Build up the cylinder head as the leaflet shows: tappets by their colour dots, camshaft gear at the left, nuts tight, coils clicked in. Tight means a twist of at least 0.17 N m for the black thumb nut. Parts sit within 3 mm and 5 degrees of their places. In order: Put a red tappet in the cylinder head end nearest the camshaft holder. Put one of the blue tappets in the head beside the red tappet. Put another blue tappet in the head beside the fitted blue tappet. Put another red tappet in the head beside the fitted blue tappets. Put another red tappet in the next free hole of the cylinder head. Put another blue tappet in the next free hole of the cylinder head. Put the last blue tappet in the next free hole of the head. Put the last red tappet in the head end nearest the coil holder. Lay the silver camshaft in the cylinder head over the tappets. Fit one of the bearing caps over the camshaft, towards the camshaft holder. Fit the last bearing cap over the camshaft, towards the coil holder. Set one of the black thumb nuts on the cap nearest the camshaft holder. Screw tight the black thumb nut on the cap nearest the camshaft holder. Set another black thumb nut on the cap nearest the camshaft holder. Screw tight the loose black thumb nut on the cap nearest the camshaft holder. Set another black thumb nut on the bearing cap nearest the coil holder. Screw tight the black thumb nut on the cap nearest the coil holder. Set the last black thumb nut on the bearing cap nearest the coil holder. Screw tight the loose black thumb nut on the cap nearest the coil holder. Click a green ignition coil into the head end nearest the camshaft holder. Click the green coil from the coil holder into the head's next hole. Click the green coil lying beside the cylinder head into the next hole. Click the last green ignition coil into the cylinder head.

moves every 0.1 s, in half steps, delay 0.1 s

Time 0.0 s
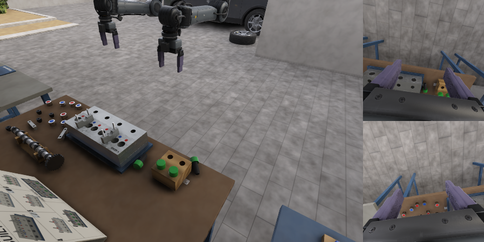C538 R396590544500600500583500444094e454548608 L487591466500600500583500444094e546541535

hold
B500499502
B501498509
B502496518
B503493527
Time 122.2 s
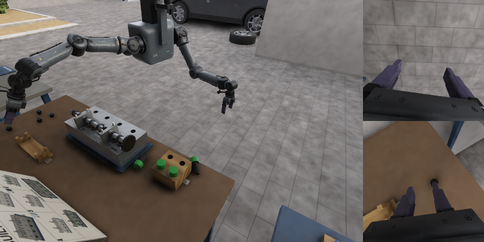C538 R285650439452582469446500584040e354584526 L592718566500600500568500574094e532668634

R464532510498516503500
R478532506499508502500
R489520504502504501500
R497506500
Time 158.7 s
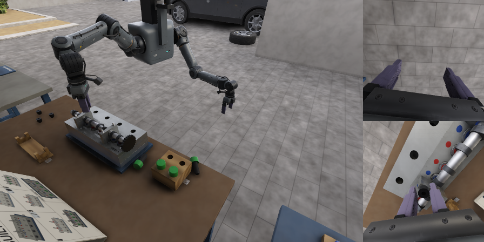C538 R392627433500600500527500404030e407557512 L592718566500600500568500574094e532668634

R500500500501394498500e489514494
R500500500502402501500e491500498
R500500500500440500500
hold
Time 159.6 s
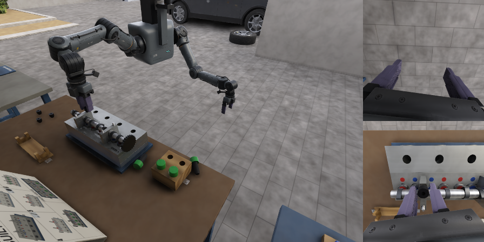C538 R392627433500600500591500459030e406561510 L592718566500600500568500574094e532668634

hold
R500500500
R500500500500508500500
R500500500500546500500
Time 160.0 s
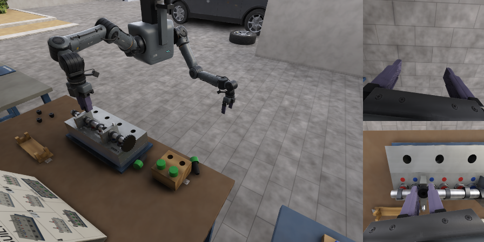C538 R392627433500600500591500459023e406561511 L592718566500600500568500574094e532668634

R500500500500584500500
R500500500500600500500
R500500500500604500500
R500500500500606500500
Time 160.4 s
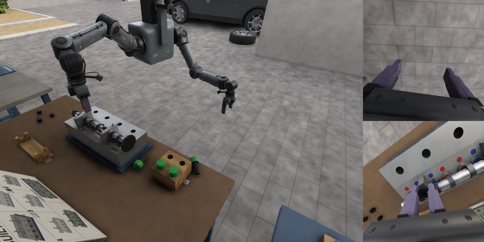C538 R392627433500600500549500413023e407556513 L592718566500600500568500574094e532668634

R500500500500604500500
R500500500500604500500
R500500500500604500500
R499500502500604500500
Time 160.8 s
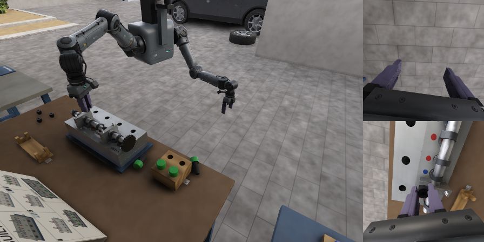C538 R392627433500600500471500404023e408552516 L592718566500600500568500574094e532668634

R499500502500604500500
R499500502500604500500
R500500503500604500500
R500500503500604500500
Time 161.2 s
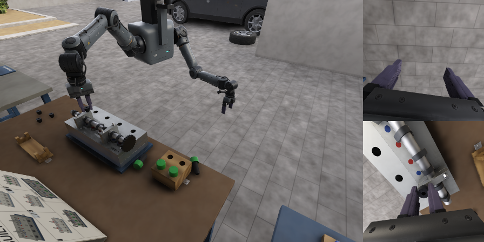C538 R392627433500600500411500454023e406549518 L592718566500600500568500574094e532668634

R500500503498604499500
R500500503500604500500
R500500503500602500500
R500500503500604500500
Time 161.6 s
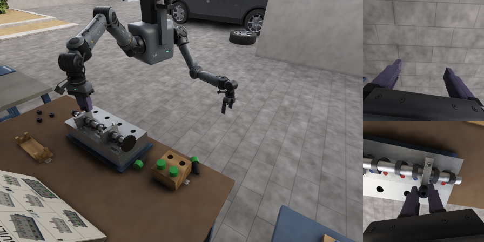C538 R392627433500600500405500532023e404548520 L592718566500600500568500574094e532668634

R502500501501604498500
R502500501501604498500
R502500501500604500500
R502500501500604500500
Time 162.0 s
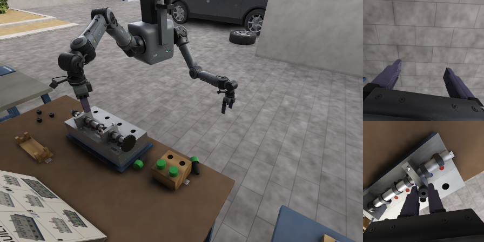C538 R392628433500600500457500590023e402549519 L592718566500600500568500574094e532668634

R502500501498604499500
R502500501498604499500
R502500501500602497500
R503500500498592499500
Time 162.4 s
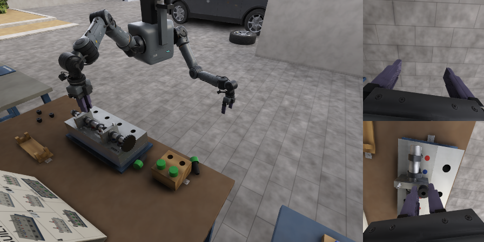C538 R392628433500600500535500594023e400552517 L592718566500600500568500574094e532668634

R503500500500582500500
R503500500500578500500
R503500500500578500500e499510494
R501500498498578499500
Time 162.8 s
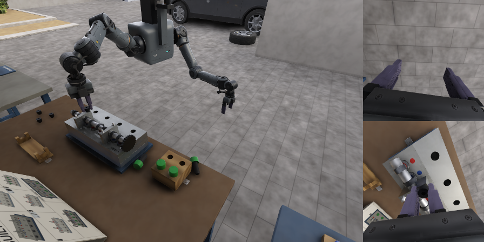C538 R392628433500600500584500555023e400555515 L592718566500600500568500574094e532668634

R500500500498574499500
R502500501501546498500
hold
R501500498500504500500
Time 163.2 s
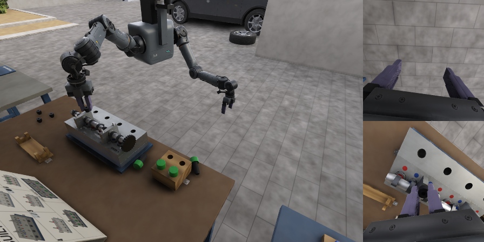C538 R392628433500600500599500516021e399557513 L592718566500600500568500574094e532668634

hold
hold
R500500500500502500511
hold
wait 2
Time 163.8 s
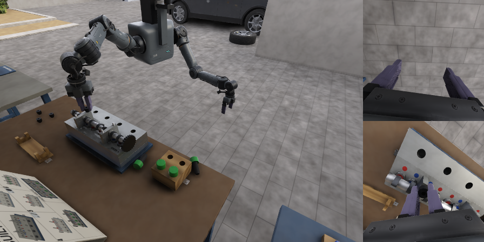C538 R392628433500600500599500515027e399558513 L592718566500600500568500574094e532668634

hold
hold
R501500498500492500500
R501500498500460500500
R500500500500428500500
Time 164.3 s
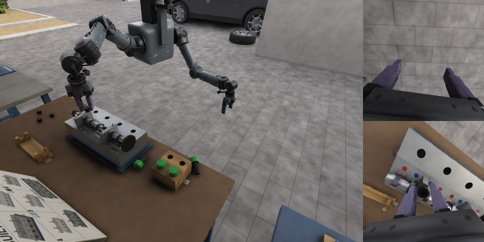C538 R392628433500600500599500517032e400558513 L592718566500600500568500574094e532668634

R499500502500412500500
R500500500500408500500
R500498500500410500500
R500498500498410499500
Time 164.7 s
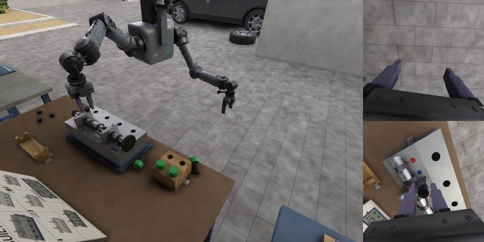C538 R392628433500600500570500571032e400554515 L592718566500600500568500574094e532668634

R500500500498410499500
R498498499500416500507
R497478500500446500500
R492460504500478500500
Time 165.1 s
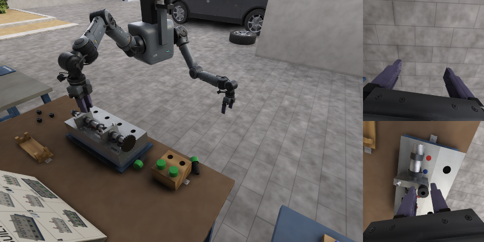C538 R392627433500600500510500599032e400551518 L592718566500600500568500574094e532668634

R467468510499482502500
R444486517499474502500
R433502522500468500500
R430514522500466500500
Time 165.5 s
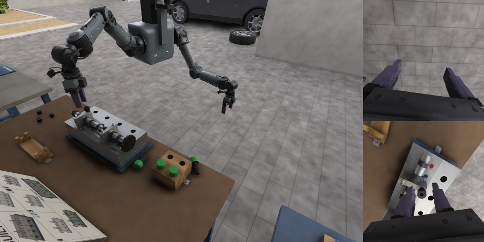C538 R385621435500600500490500600039e399547521 L592718566500600500568500574094e532668634

R432520523500466500500
R432520523500466500500
R430522522500464500500
R430522522500464500500
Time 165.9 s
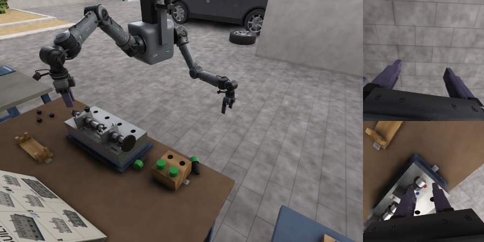C538 R370625440500600500464500593039e392546524 L592718566500600500568500574094e532668634

R432526523500466500500
R432532523500466500500
R430534522500464500500
R430534522499464502500
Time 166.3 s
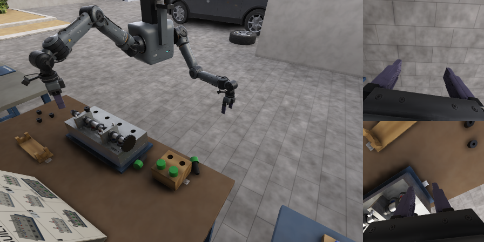C538 R354631445501600500440500580039e385548525 L592718566500600500568500574094e532668634

R430534522499466502500
R430534522500466500500
R430534522502466501500
R432536523500464500500
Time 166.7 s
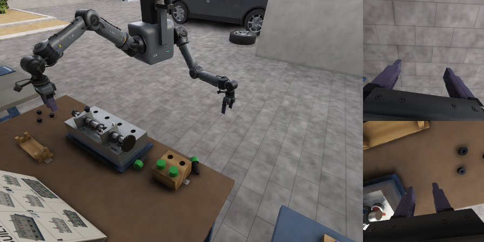C538 R339639450500600500421500561039e379552525 L592718566500600500568500574094e532668634

R432534523500464500500
R432534523500466500500
R430534522499466502500
R430536522499466502500
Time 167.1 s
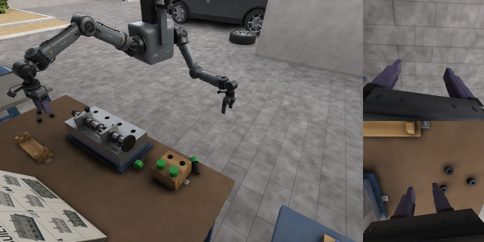C538 R323646455501600500407500537039e372559524 L592718566500600500568500574094e532668634

R436538521500466500500
R443538519500470500500
R460538512500480500500
R478536506499490502500
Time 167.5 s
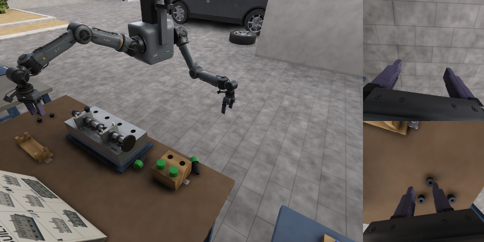C538 R309655460500600500401500512039e364568524 L592718566500600500568500574094e532668634

R492522501
R499508502500500500500
R500500500
hold
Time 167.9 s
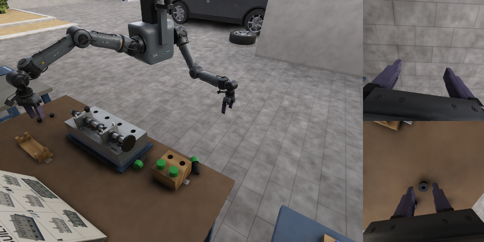C538 R306660461500600500400500508039e362572524 L592718566500600500568500574094e532668634

hold
hold
R501512498
R501522498
R500526500
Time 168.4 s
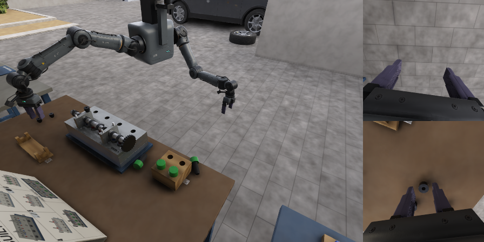C538 R306661461500600500400500508039e362572524 L592718566500600500568500574094e532668634

R500522500
R500514500
hold
hold
